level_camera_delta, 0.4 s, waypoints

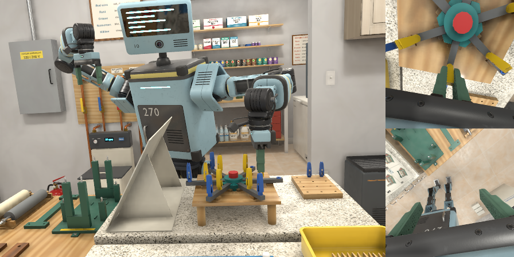R -450 20 1373, 0 100 0, -87 0 50, 110. L 190 306 926, 0 100 0, 9 0 100, 11. Base. Camera 1336, -1 18 98, 100 6 0

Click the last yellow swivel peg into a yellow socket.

R500499501500500500500 L500497500500500500489 B500500500
